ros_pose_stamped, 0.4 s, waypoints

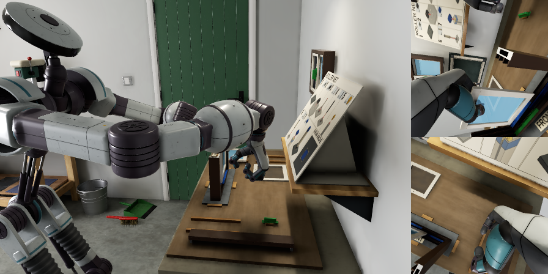R 737 65 196, -68 20 -71, 72 -2 -69, 21, tips 24 29 133, 25 87 135, 8 54 93. L 645 326 223, 8 71 -70, -100 8 -4, 0, tips 22 -48 152, 30 -65 154, 6 -66 153. Base. Camera 805 -997 653, -17 94 -28, 99 17 -4
right_pose: {position: {x: 0.7370, y: 0.0649, z: 0.1958}, orientation: {x: -0.684, y: -0.621, z: 0.199, w: 0.326}}
right_gripper: {position: 0.0208}
right_thumb: {thumb_x: 0.0240, thumb_y: 0.0293, thumb_z: 0.1332}
right_index: {index_x: 0.0251, index_y: 0.0871, index_z: 0.1352}
right_middle: {middle_x: 0.0084, middle_y: 0.0539, middle_z: 0.0926}
left_pose: {position: {x: 0.6446, y: 0.3259, z: 0.2228}, orientation: {x: -0.632, y: 0.670, z: 0.251, w: 0.298}}
left_gripper: {position: 0.0000}
left_thumb: {thumb_x: 0.0215, thumb_y: -0.0483, thumb_z: 0.1521}
left_index: {index_x: 0.0296, index_y: -0.0650, index_z: 0.1536}
left_middle: {middle_x: 0.0057, middle_y: -0.0660, middle_z: 0.1533}
base: {forward: 0.0000, left: 0.0000, turn_left: 0.000}

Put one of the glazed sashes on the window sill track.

right_pose: {position: {x: 0.7371, y: 0.0649, z: 0.1960}, orientation: {x: -0.684, y: -0.621, z: 0.199, w: 0.326}}
right_gripper: {position: 0.0211}
right_thumb: {thumb_x: 0.0241, thumb_y: 0.0295, thumb_z: 0.1332}
right_index: {index_x: 0.0252, index_y: 0.0872, index_z: 0.1351}
right_middle: {middle_x: 0.0084, middle_y: 0.0540, middle_z: 0.0928}
left_pose: {position: {x: 0.6404, y: 0.3276, z: 0.2167}, orientation: {x: -0.634, y: 0.662, z: 0.260, w: 0.303}}
left_thumb: {thumb_x: 0.0265, thumb_y: -0.0774, thumb_z: 0.1391}
left_index: {index_x: 0.0287, index_y: -0.0430, index_z: 0.1426}
left_middle: {middle_x: 0.0064, middle_y: -0.0563, middle_z: 0.1477}
base: {forward: 0.0000, left: -0.0001, turn_left: 0.000}
